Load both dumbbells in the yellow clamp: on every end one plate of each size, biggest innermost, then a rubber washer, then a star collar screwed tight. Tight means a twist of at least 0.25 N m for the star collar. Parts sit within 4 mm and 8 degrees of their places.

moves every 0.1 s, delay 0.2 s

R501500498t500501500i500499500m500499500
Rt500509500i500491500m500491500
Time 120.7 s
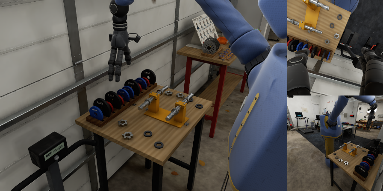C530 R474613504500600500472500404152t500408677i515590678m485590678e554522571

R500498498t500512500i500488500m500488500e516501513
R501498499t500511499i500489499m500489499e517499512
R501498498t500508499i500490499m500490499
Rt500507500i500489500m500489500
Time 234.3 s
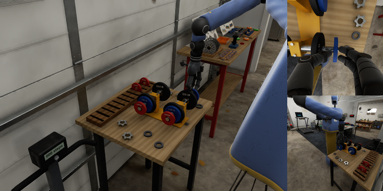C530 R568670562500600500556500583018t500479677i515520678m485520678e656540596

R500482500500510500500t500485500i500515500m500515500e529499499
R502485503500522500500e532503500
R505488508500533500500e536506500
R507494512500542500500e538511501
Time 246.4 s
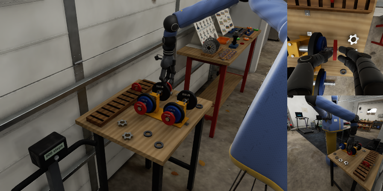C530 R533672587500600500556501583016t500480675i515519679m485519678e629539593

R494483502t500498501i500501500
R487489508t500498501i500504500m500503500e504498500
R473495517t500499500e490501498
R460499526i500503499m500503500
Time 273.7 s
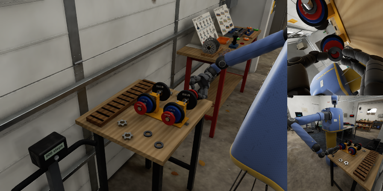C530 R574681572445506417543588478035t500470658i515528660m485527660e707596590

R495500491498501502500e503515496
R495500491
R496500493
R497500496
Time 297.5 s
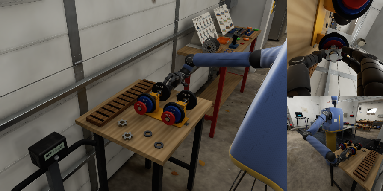C530 R533681585444499417522404486043t500464675i515530676m485530676e667633589

R500501495487500479500t500517496i500483497m500484497
R500501495482500472500t500518495i500483496e492497502
R500502495478500467500t500518495m500484496e493492505
R500502495476499464500e492489504
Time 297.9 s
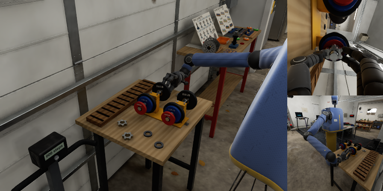C530 R532680586443500418502400499041t500466675i515529677m485529677e666634588

R501501494477499464500e492492504
R501501494479499467500e494491504
R501501494483500474500e494492505
R501500494488500481500e494490506
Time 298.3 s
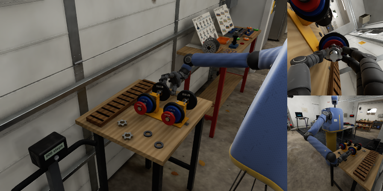C530 R532681586444500417456415530041t500466675i515529677m485529677e665635588

R502500494491499485500e496487504
R502499494492499488500e497487505
R502498494495499492500e497489504
Re495490504
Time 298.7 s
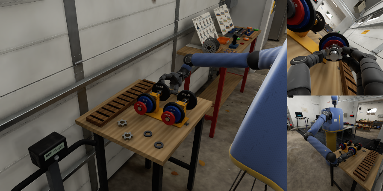C530 R532681586444500417437436543041t500466675i515529677m485529677e665635588

hold
hold
R502498493497499497500
R502498493496499494500
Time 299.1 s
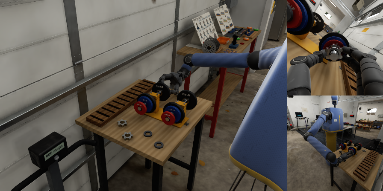C530 R532681586444500417434439545041t500466675i515529677m485529677e665635588

hold
hold
hold
R502498495t500509498i500492498m500492498
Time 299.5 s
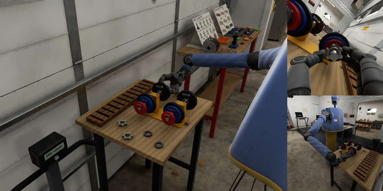C530 R532681586444500417432443546041t500466675i515529677m485529677e665635588

R502499496t500501500i500499500m500499500e494484505
R503499496t500499500i500501500m500502500e495483506
R504499498t500498500i500503500m500503500e496483506
R507499504499500499500t500497500i500503500m500503500e494481509
R510500510t500500499i500499500m500499500e492476511
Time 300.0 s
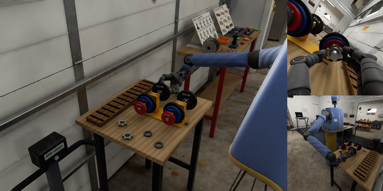C530 R532681586444500417432444546046t500463676i515532678m485532678e665634589

R511500511504500502500t500495500i500506500m500506500
R509500509511499505500t500497500i500507500
R512500508522497510500
R514500509532496514500
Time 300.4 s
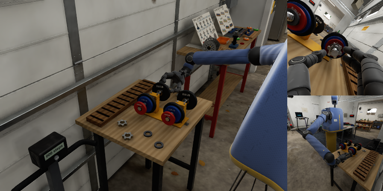C530 R537681592444504417433439543055t500459676i515536678m485537678e667626592

R516500508539493517500
R516501506541490518500
R514501505541486517500t500500501
R513502504541483516500
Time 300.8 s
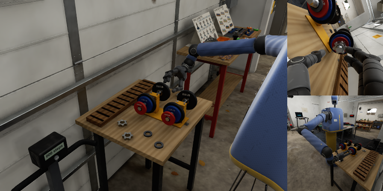C530 R542682596446528420447416506058t500459676i515540678m485539678e673613595

R512501503541479515500m500501500
R513502503542474514500
R513503502542469512500
R513503502541466509500
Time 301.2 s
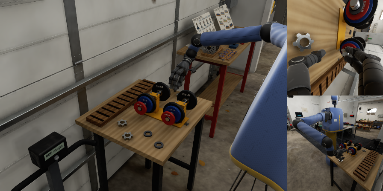C530 R548684599455560434474420446058t500459677i515540678m485540678e678595598

R512504501539463506500
R511504501537460503500
R511506500535458500500
R510507499532457496500e478475502
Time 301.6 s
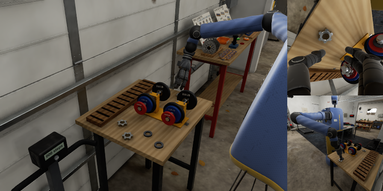C530 R555687601475589462528469409058t500459677i515540678m485540678e675577600

R508508499528459493500
R504509498522464492500
R502512497515474493500
R500512497509485495500
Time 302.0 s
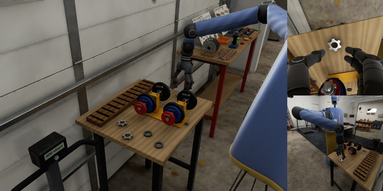C530 R559690603494599492574499433058t500459677i515540678m485540678e663567600

R499511497505493497500
R499507497
hold
hold
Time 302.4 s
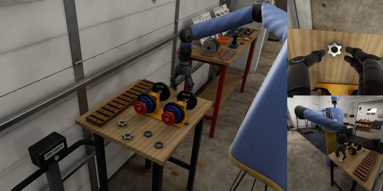C530 R560694603500600500583500445058t500459677i515540678m485540678e657567601

hold
hold
R499510498
R499519498
R500520498500500499500
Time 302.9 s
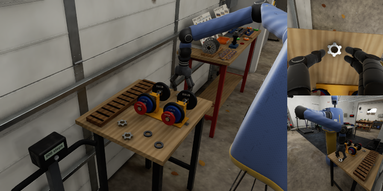C530 R560695602500600500583500445058t500459677i515540678m485540678e657568601

R500515499t500504500i500496501m500496501
R499508499t500505500
R500504498t500505500i500495500m500495500e510505500
Rt500505500i500495500m500494500e510502500
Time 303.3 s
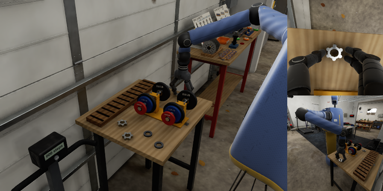C530 R560702603501600500583499445053t500462677i515537678m485538678e655572601

Rt500505500i500494500
Rt500501500i500495500m500495500
Rt500501500i500499500m500499500
Rt500509497i500494498m500493498
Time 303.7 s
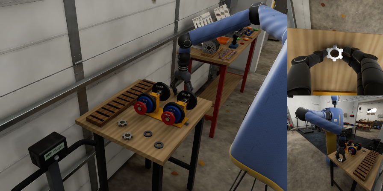C530 R560702602501600500583499445045t500465677i515533678m485533678e655571601

Rt500518495i500488497m500487497
Rt500523492i500483495m500483495
R499501498
R499500498t500521493i500482495m500483495
R499495498
R499489498499499501500
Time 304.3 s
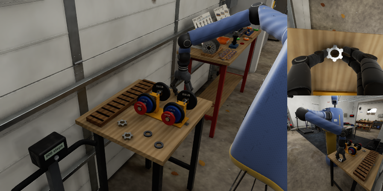C530 R560702602501600500583499445041t500468676i515532678m485532678e655571601

R500485498495495504500
R503485497489490508500
R507486494483485514500
R510488489480482519500
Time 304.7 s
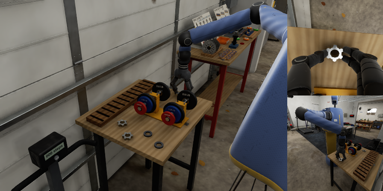C530 R560698602497600495586500449041t500468676i515532678m485532678e661570601

R512489486479481522500
R512490484479481524500e555517492
R512491484480481526500
R512492484481482527500
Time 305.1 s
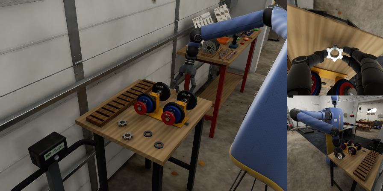C530 R563693597477591466595513471041t500468676i515532678m485532678e682575598

R513493483482484529500
R513493482482486530500
R513494481483488532500
R512494480484490532500
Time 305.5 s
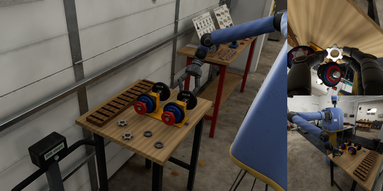C530 R567689590458566438589544487041t500468676i515532678m485532678e696582595

R513495480486492531500e517527492
R512495480487494529500e513526493
R511495480489496527500e513528492
R510494478490498525500e514530491
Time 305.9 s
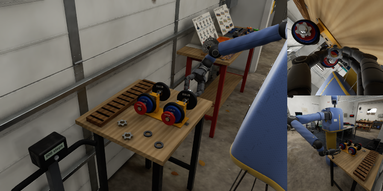C530 R572685582447531421564575486041t500468676i515532678m485532678e703591592

R509495478491499521500e512529491
R504497481494500513500e507525494
R498499486497500506500e504519495
R496500492
